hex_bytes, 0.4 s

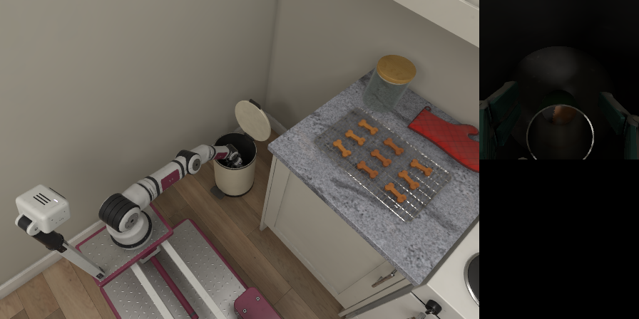R 14 1744 1048, 17 96 21, 80 -1 -60, 95. Camera 1872, 1 85 53, 100 -2 0

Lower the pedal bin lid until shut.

8CC810521800800800358
